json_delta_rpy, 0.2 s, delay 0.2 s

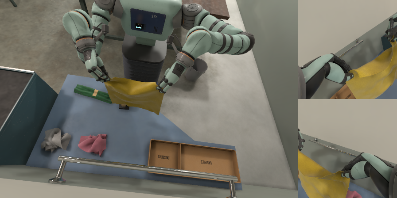R 530 -110 435, 18 56 -81, 98 -1 21, 0, tips 13 36 105, 18 43 106, 4 42 106. L 535 94 439, 10 -37 -93, -97 18 -17, 0, tips 13 -35 103, 18 -47 105, 3 -47 104. Base. Camera 810 32 875, -44 5 -90, -11 99 11

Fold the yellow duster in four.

{"right": {"position": {"x": -0.4, "y": -0.1, "z": -0.3}, "rotation": {"roll": 0.0, "pitch": 0.2, "yaw": 0.1}}}
